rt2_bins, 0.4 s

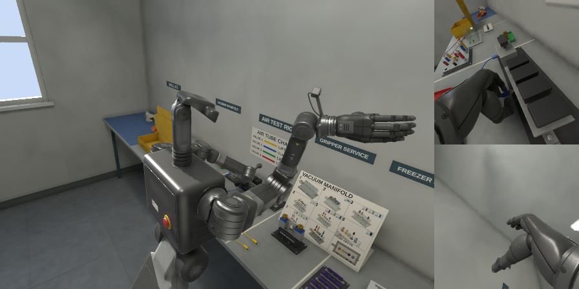R 416 -409 729, 86 -50 10, -51 -83 21, 96, tips 15 -12 123, 21 106 124, 4 106 125, -13 107 122, -28 104 102. L 590 301 36, 34 0 -94, 1 -100 0, 7, tips 17 -31 106, 18 -63 108, 6 -43 74, -10 -40 65, -21 -39 58. Base. Camera -344 -636 924, 55 73 -41, 81 -59 3

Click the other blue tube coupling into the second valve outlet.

0 128 128 128 128 128 128 0 128 128 128 128 128 128 128 128 128 128 128 128 128 128 128 115 130 128 128 119 127 238 128 128 128 128 128 128 128 128 128 128 128 128 128 128 128 128 128 128
